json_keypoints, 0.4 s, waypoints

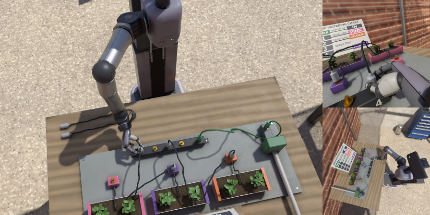R 529 -262 893, 66 62 -42, 70 -71 4, 13, tips 19 25 104, 18 51 105, 6 50 104, -9 37 47. Base. Camera 997 -300 2263, -42 13 -90, 30 95 0
{"arm": {"points": [450.2, -336.2, 943.5, 517.8, -250.0, 891.9, 540.8, -273.5, 893.3], "thumb": [19.1, 25.3, 103.6], "index": [18.1, 51.3, 105.5], "middle": [5.9, 50.2, 104.0], "ring": [-9.1, 36.6, 46.8]}, "base": [0.0, 0.0, 0.000]}

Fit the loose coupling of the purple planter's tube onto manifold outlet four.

{"arm": {"points": [450.7, -335.8, 945.9, 522.7, -254.2, 894.3, 536.7, -268.5, 895.0], "thumb": [17.3, 61.4, 84.4], "index": [16.0, 29.5, 95.6], "middle": [4.0, 32.7, 94.6], "ring": [-8.6, 36.2, 46.8]}, "base": [0.1, 0.1, 0.000]}
